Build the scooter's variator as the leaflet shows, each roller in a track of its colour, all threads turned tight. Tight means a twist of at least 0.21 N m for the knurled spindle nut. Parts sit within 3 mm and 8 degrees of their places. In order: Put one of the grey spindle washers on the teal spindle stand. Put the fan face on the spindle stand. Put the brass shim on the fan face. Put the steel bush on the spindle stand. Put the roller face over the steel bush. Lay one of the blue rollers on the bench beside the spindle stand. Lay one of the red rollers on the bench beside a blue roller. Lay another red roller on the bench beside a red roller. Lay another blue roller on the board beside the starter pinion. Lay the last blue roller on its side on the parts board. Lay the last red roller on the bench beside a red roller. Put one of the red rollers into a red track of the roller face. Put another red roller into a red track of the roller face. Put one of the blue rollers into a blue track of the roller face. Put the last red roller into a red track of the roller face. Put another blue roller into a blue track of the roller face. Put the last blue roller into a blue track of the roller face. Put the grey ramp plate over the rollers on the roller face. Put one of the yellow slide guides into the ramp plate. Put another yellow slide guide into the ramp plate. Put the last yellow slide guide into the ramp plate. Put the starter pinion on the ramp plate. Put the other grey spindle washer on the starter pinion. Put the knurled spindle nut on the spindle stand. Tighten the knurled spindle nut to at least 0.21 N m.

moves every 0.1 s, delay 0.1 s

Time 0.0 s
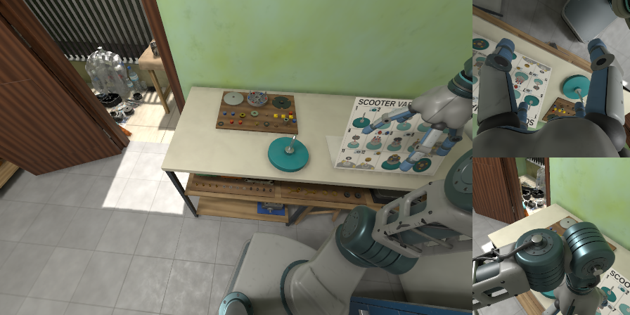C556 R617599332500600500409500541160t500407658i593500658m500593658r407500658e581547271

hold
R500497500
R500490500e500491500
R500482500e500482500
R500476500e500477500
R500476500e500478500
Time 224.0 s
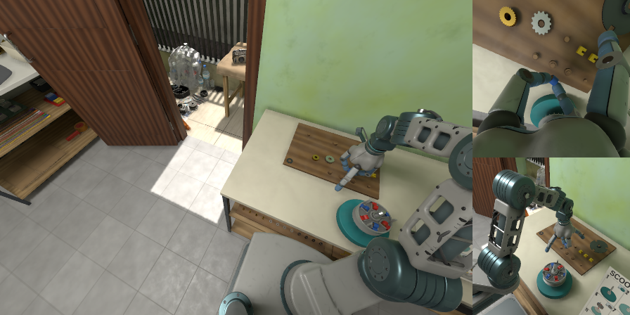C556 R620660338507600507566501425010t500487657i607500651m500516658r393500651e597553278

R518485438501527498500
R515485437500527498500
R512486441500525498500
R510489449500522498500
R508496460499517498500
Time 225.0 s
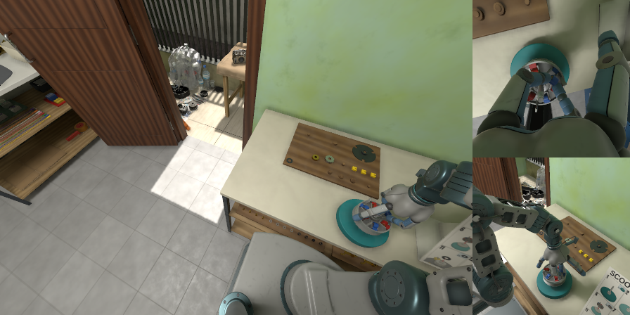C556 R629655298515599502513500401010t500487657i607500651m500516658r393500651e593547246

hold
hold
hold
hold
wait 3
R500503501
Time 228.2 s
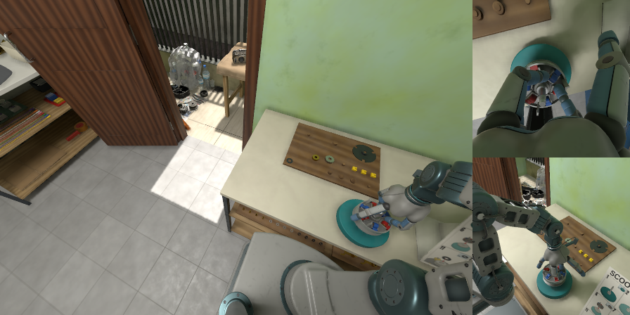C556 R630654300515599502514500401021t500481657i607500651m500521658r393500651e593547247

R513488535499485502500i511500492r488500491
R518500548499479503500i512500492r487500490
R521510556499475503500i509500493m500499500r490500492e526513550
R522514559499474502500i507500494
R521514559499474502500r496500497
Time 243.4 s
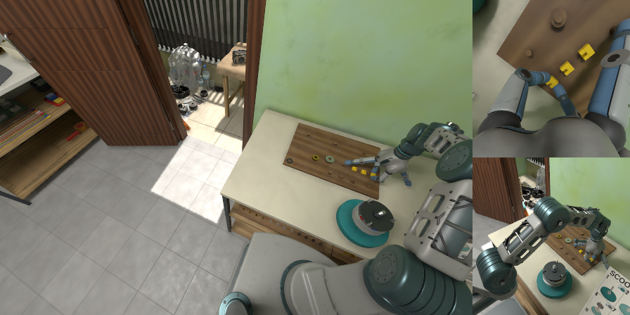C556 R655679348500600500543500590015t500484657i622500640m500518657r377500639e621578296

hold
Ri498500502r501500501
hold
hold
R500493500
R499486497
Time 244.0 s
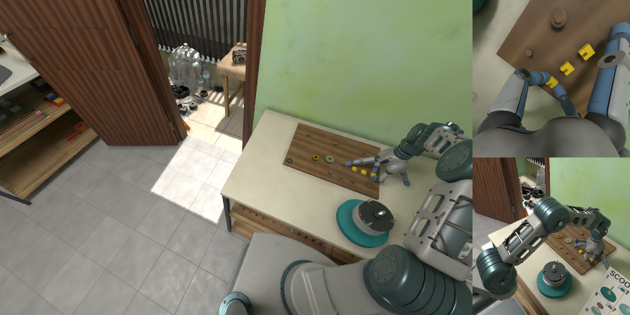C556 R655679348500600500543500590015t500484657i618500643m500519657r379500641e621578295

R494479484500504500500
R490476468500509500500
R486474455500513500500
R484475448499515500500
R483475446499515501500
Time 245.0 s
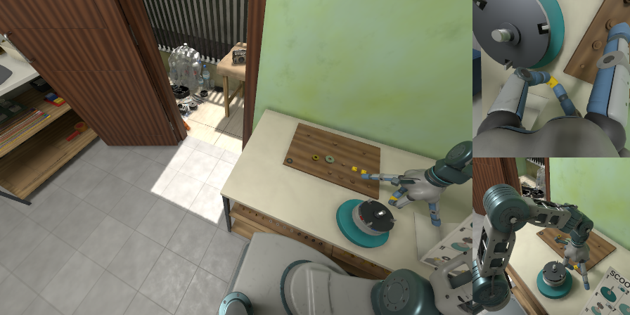C556 R641653303501600501578499563015t500484657i618500644m500519657r379500641e604551253

R488485465499510501500
R491491473499508500500
R495499484
R498505494
R500505500
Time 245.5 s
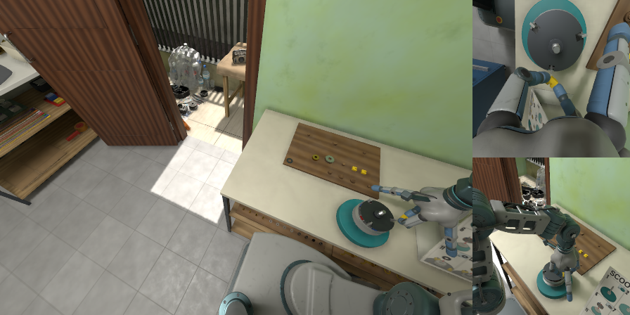C556 R637650291501600500584499554015t500484657i618500644m500519657r379500641e598549242

R500502501500500501500
R500500500
hold
hold
hold
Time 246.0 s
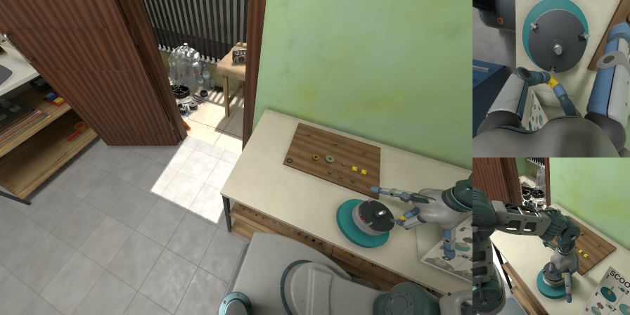C556 R637650291500600500584500554015t500484657i618500644m500519657r379500641e598549242

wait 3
R496500504
R492500507
R489500509
R489500509
R492501506
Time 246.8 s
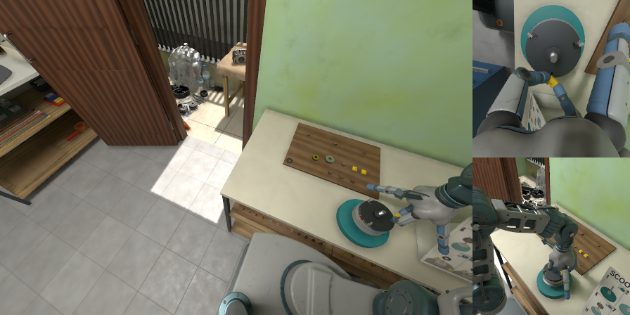C556 R633650295500600500584500554015t500484657i618500644m500519657r379500641e597549244

R496502503
R499503500
R500504499
R500504499
R500504499
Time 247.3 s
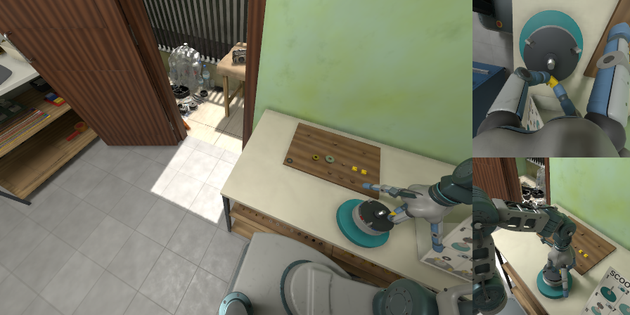C556 R632652295500600500584500554015t500484657i618500644m500519657r379500641e598549244

R499503499500499500500
R499502499500497500500
R499502498500491500500
R499502498500484500500
R499501498500481500500
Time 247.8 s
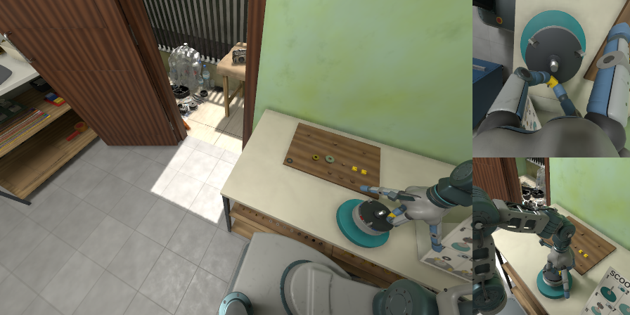C556 R631653294500600500574500567015t500484657i618500644m500519657r379500641e598549244

R500500498500480500500
R500501498500480500500
R501501498500481500500
R501501499500483499500
R502501499499485498500
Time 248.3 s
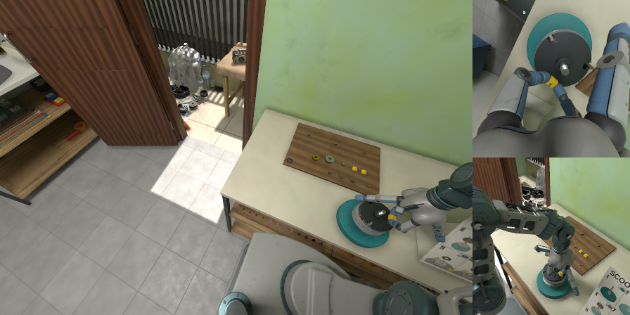C556 R632654293500600500550500587016t500484657i618500644m500519657r379500641e598549244

R502501499499488498500
R502501499499491498500
R502501499
R502501499
hold
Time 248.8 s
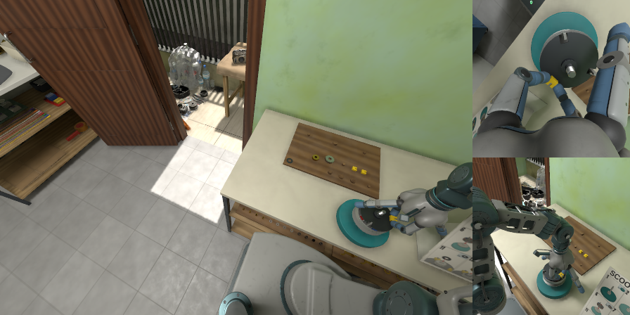C556 R633654293503600499538500593016t500484657i618500644m500519657r379500641e598549244

R501501500
R500502500500500500500
R500502500
hold
hold
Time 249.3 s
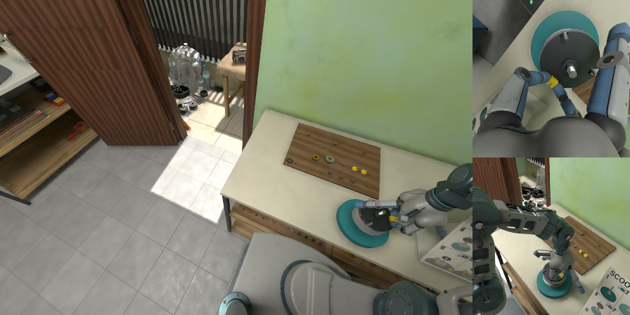C556 R633655293503600499538500593015t500484657i618500644m500519657r379500641e598549244

Rt500501500m500499500
R500500500t500499500m500499500
Rt500498500m500502500
Rt500496500m500504500
Rt500497500
hold
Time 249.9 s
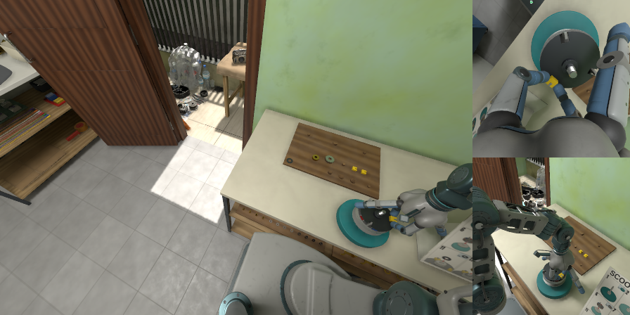C556 R633655293503600499538500593020t500481657i618500644m500521657r379500641e598549244

hold
R500499500
hold
R500500500t500498500i501500499r499500499
Ri504500497m500499500r498500498
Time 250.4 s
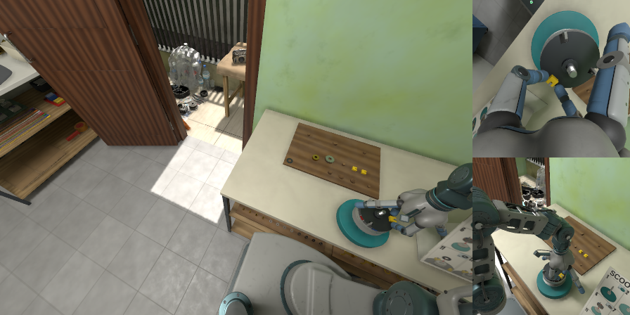C556 R633655293503600499538500593024t500480657i618500644m500522657r379500641e598549244

Ri505500496
Ri504500496r498500498
R500496500t500497500m500503500
R500489500i502500498
R501485508r499500499
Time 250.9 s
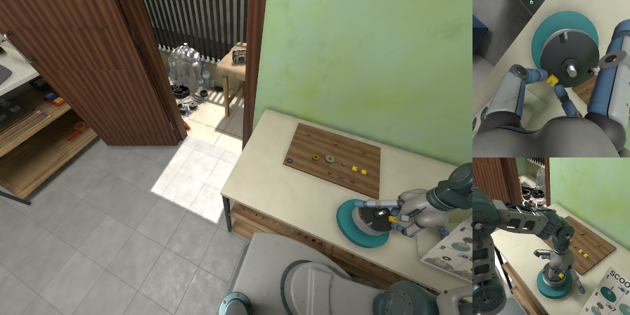C556 R633653293503600499538500593028t500476657i623500639m500524657r377500639e597549243

R504486523
R509495539500501501500
R512509551
R512518557500502501500e523517551
R512522560
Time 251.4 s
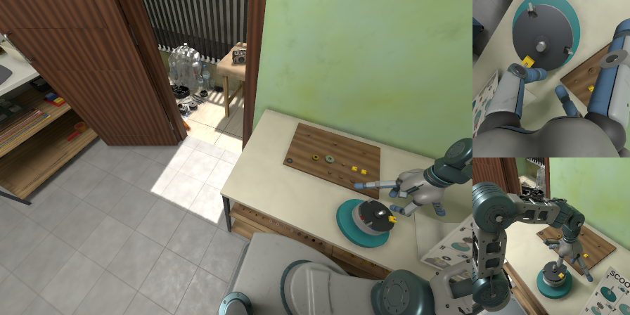C556 R638654316501600498540501592030t500476657i624500638m500525657r376500638e604553260

R513522559501502500500
R513522560
R512521558502501500500
R511520553502501500500
R510520543501501500500
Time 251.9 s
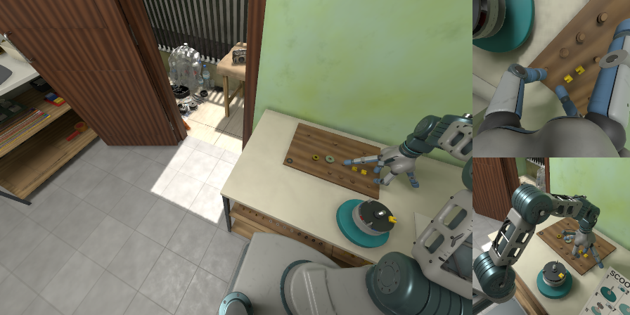C556 R644664344500600499542501591030t500476657i624500638m500525657r376500638e613566288

R508520532501501500500
R505518519
R502514507
R500509501
R500504500
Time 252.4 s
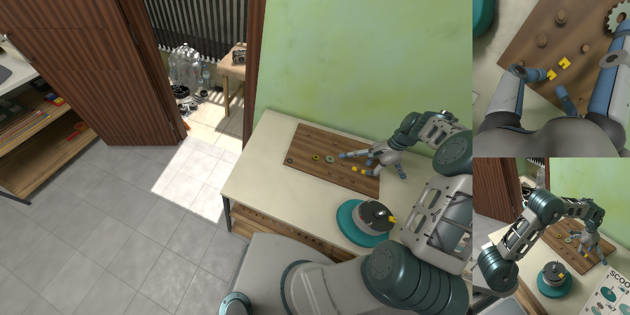C556 R646673353500600500543501590030t500476657i624500638m500525657r376500638e616573297

hold
hold
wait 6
R500504500
R500509500
R500512500
